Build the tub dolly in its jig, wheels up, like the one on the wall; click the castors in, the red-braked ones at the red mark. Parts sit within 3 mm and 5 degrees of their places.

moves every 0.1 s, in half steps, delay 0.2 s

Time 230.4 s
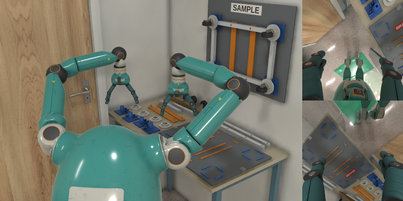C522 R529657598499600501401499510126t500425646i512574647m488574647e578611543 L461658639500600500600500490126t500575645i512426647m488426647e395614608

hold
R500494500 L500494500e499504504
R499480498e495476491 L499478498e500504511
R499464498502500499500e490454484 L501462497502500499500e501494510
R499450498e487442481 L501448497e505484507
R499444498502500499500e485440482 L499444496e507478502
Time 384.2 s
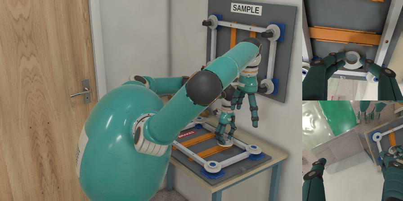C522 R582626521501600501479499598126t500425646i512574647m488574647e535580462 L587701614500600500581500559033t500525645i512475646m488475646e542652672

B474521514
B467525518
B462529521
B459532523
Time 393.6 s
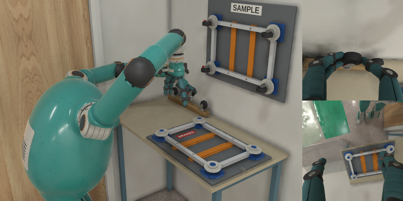C522 R525626567500600501460499591126t500425646i512574647m488574647e491580500 L559687748563566541554501416039t500528644i512472646m488471646e449640713

L467500399
L467500399
L465500398
L465498398e504494498
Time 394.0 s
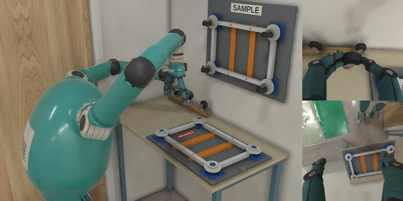C522 R525626567500600501460499591126t500425646i512574647m488574647e491580500 L552686727563566541554501416039t500528644i512472646m488471646e443638717

L463500401499500502500e508494496
L460500402
L456500404
L452498406
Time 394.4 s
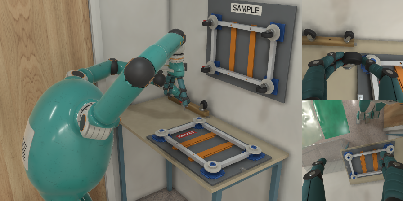C522 R525626567500600501460499591126t500425646i512574647m488574647e491580500 L545686705563566541554501416039t500528644i512472646m488471646e443637717

L447498410499500502500
L444500410
L442500413
L438500415e534506477
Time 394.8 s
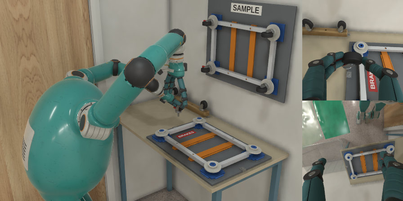C522 R525626567500600501460499591126t500425646i512574647m488574647e491580500 L534686685563566540554500416039t500528644i512472646m488471646e447639715

L435500419e537506473
L436498421e543496467
L444500430e547478462
L454504444e544468463
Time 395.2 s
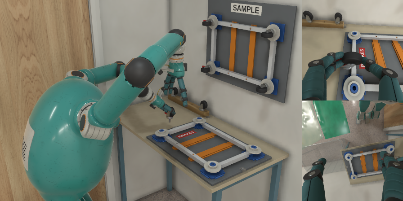C522 R525626567500600501460499591126t500425646i512574647m488574647e491580500 L521686666563566540554500416039t500528644i512472646m488471646e454641710

L470512466e530476472
L486518485e516492485
L496512495e506498495
L500506500499500502500
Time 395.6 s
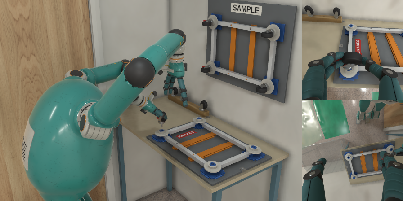C522 R525626567500600501460499591126t500425646i512574647m488574647e491580500 L511687654563566540554500416039t500528644i512472646m488471646e462636703

hold
L500500500
hold
hold
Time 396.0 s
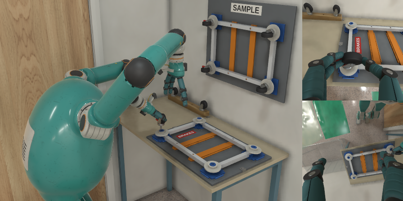C522 R525626567500600501460499591126t500425646i512574647m488574647e491580500 L510689654563567540554500416039t500528644i512472646m488471646e463636702

L503506500504500498500e509498491
L506512499507500493500e515496483
L506518499e512498484
L503520500e508496489
L500524500e507498490
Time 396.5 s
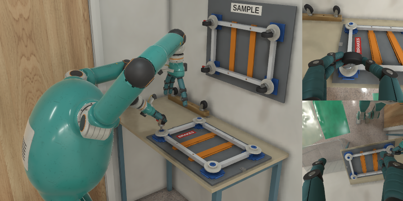C522 R525626567500600501460499591126t500425646i512574647m488574647e492580500 L511690653564565542554501416039t500528644i512472646m488471646e464635701

L500522500500500500500e507500490
L500518500e507498490
L500520500e507496490
L500520500e507496490
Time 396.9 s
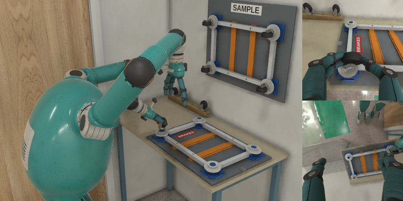C522 R525626567500600501460499591126t500425646i512574647m488574647e491580500 L511695653565564542554501416039t500528644i512472646m488471646e466635699

L500518500e507496490
L500522500e507498490
L499528502e506502492
L499528502e504506495
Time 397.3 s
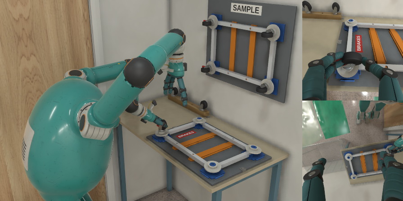C522 R524626567501600501460499591126t500425646i512574647m488574647e491580500 L511698653565563543554501416039t500528644i512471646m488471646e468633697

L499526502t500460479m500535487
L499516502
L499506502
L499498502
